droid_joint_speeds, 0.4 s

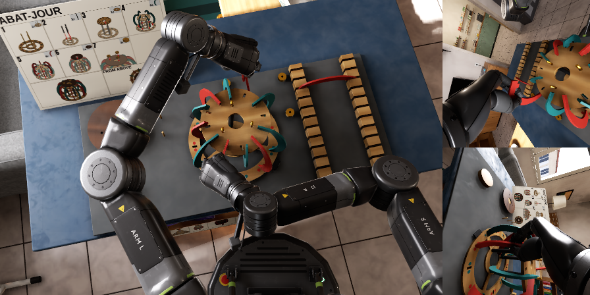R joints 64 -5 -87 105 14 -82 26, 368 202 154, 56 -10 -82, 34 93 12, 0, tips 15 38 124, 25 51 126, 6 54 125, -10 43 56, -22 42 51. L joints 88 35 -73 67 114 -77 -85, 579 150 267, 32 -11 -94, 32 95 0, 0, tips 14 -41 123, 23 -50 124, 6 -53 125, -10 -43 56, -22 -42 51. Torso joints 324. Base. Camera 138 190 1165, 27 1 -96, 0 -100 -1

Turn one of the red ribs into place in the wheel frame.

[0.00, 0.01, 0.00, 0.02, -0.03, 0.00, 0.01, 1.00, 0.000, 0.000, 0.000, 0.000, 0.000, 0.000, 0.000, 0.000, 0.000, 0.000, 0.000, 0.000, 0.000, 0.000, 0.000, 0.00, 0.00, 0.00, 0.00, 0.00, 0.00, 0.00, 1.00, 0.000, 0.000, 0.000, 0.000, 0.000, 0.000, 0.000, 0.000, 0.000, 0.000, 0.000, 0.000, 0.000, 0.000, 0.000, 0.000, 0.000, 0.000, 0.000]
